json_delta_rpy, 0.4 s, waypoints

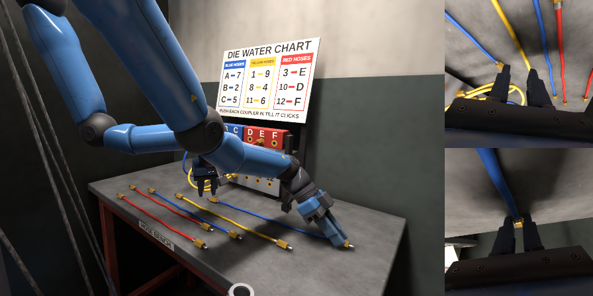R 603 -358 22, 17 -68 -71, 97 24 0, 18. L 431 -9 80, 18 40 -90, -92 39 -1, 30. Base. Camera 23 -603 384, 61 76 -22, 79 -62 1

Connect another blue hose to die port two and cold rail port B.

{"right": {"position": {"x": -53.5, "y": -22.6, "z": 38.5}, "rotation": {"roll": -1.0, "pitch": -0.2, "yaw": -3.5}, "grip": 0.00}, "left": {"position": {"x": 8.0, "y": -23.1, "z": -12.5}, "rotation": {"roll": -1.1, "pitch": 0.7, "yaw": 2.5}}, "base": {"forward": 0.1, "left": -0.1, "turn_left": 0.0}}
